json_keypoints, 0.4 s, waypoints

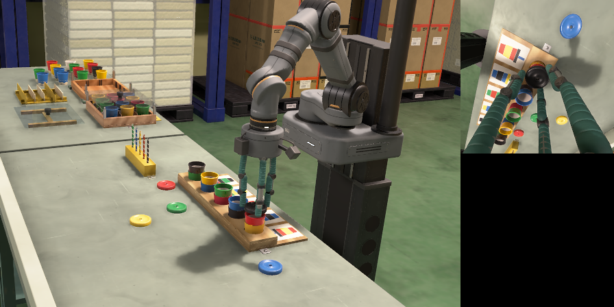R 434 288 99, 1 0 -100, 34 94 0, 54. Base. Camera 1111 1427 706, -44 -83 -34, -89 44 6
{"arm": {"points": [433.2, 288.1, 219.1, 421.3, 253.6, 99.0, 446.4, 323.1, 99.2]}, "base": [0.0, 0.0, 0.000]}

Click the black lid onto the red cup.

{"arm": {"points": [433.1, 287.9, 208.3, 422.8, 257.6, 88.1, 444.9, 318.8, 88.4]}, "base": [0.0, 0.2, 0.000]}
